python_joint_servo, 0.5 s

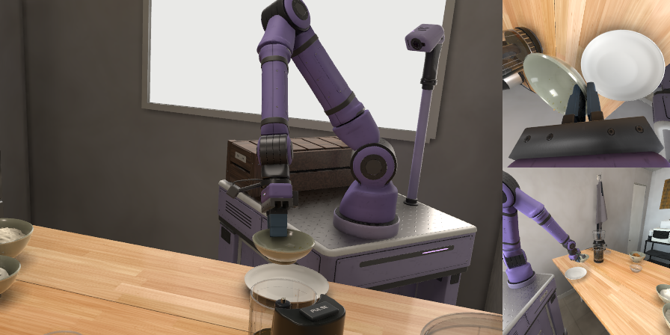R joints 129 34 64 136 -38 12 -111, 412 -488 1057, 44 -15 -88, -84 27 -47, 7. Camera 1406 -1115 1513, -85 47 -25, 47 88 6
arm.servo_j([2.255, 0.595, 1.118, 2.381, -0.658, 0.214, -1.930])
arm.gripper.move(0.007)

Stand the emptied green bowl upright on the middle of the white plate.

arm.servo_j([2.245, 0.702, 0.911, 2.493, -0.848, 0.081, -2.090])
arm.gripper.move(0.000)
